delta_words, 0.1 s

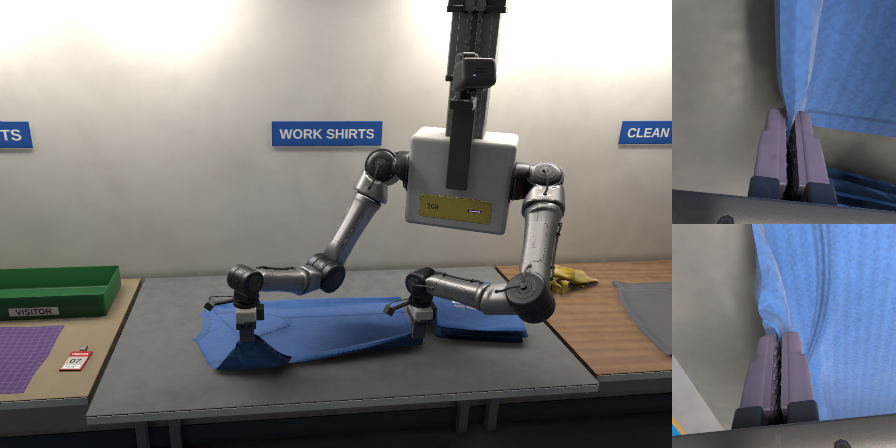R -229 837 1338, -1 100 0, -13 0 99, 3. L 265 891 1460, 0 100 0, -13 0 99, 4. Base. Camera 944, 1 35 94, 100 -2 0

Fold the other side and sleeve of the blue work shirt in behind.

R left 3 up 15 away 24 tipaway 0 open 1 L up 6 away 6 tipaway 0 open 1 B500500500
